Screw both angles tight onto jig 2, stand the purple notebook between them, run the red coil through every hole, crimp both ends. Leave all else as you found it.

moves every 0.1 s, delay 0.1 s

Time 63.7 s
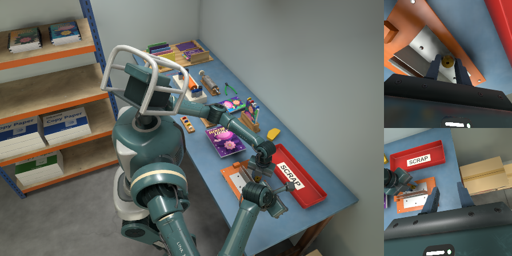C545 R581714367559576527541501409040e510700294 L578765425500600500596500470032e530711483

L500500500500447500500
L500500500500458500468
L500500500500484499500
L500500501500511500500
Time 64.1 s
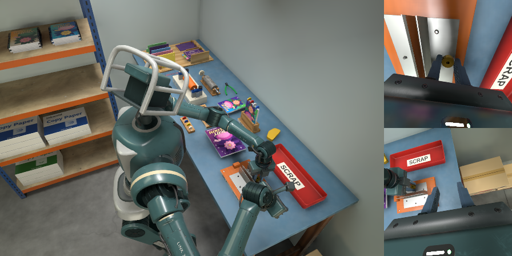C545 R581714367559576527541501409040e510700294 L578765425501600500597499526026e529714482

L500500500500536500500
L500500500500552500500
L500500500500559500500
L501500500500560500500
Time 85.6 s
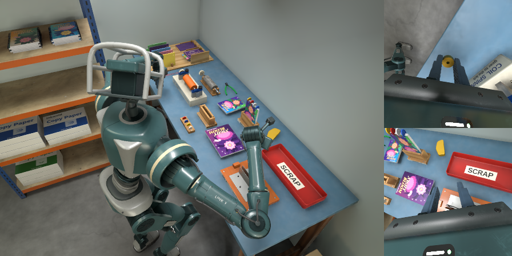C545 R577714436538576552580501440040e551700335 L451760597499600500570500572025e397694543

B476462501
B475461501
B475460501
B474459501
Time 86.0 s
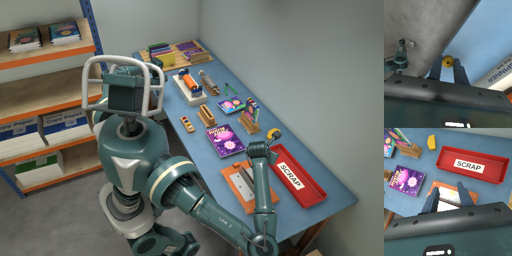C545 R579714417538576552580501440040e553700316 L452760578499600500570500572025e399694523

B474459501
B474460501
B475460501
B475461501
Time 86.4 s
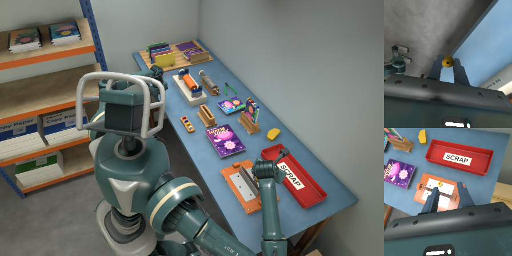C545 R581714397538576552580501440040e556700296 L453760558499600500569500572025e400694503

B475462501
B476463500
B477464500
B479466501
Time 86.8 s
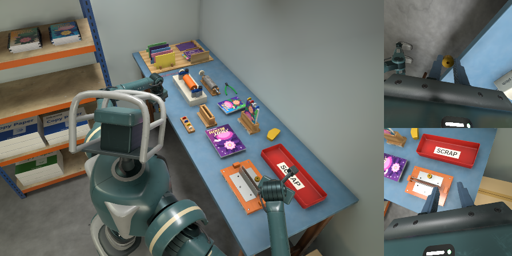C545 R583714378538576552580501441040e558700278 L455760539499600500569500572025e402694484

B480469501
B482471501
B483473501
B485476501
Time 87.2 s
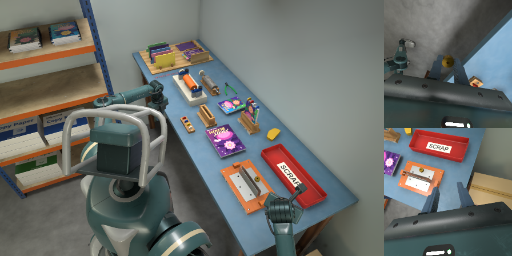C545 R585714364538576552581501441040e560700263 L456760523499600500569500572025e403694469

B486479500
B488482500
B490485500
B493488500
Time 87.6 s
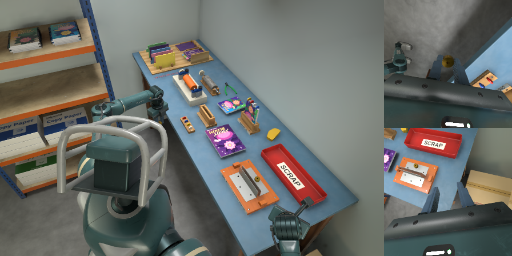C545 R586714353538576552581501441040e561700254 L457760513499600500569500572025e404694460

B495492500
B497495501
hold
hold
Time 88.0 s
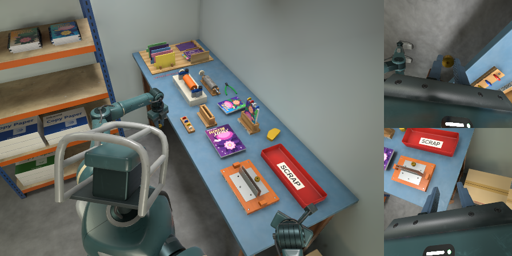C545 R586714350538576553581501441040e561700251 L457760509499600500569500573025e404694457

hold
L505496489
L510491475
L516485460500501500500
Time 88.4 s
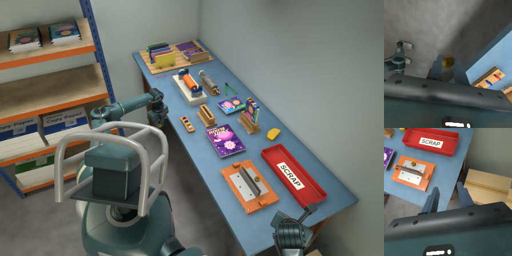C545 R586714350538576552581501441040e561700252 L459759506499600500569500573025e402694456

L520482451
L524482446
L527483445499501500500
L531485447
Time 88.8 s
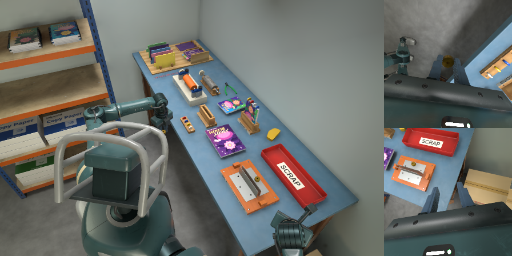C545 R586714350538576552581501441040e561700251 L467752486499600501570500572025e399692455

L535488448499501500500
L539493451
L543497453500501500500e535503509
L545499456500502500500e542504508
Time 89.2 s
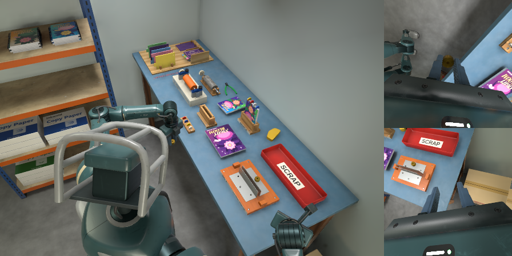C545 R586714350538576552581501441040e561700252 L482748465499600500570500571025e409694458

L546499457
L547500458499501499500
L548501458
L549500461500501500500
